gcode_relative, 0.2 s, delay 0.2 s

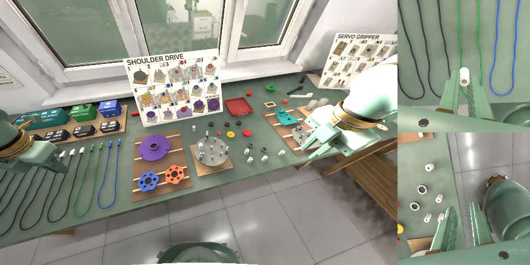R 406 -316 172, -1 0 -100, -94 -34 1, 20. L 376 422 115, 0 1 -100, -3 -100 -1, 13. Base. Head 0 51. Camera 210 0 498, 63 0 -78, 0 -100 0

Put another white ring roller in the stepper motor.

T2 G91 G1 X9.4 Y-45.8 Z2.6 A-0.1 B0.1 C-3.1 S10.7
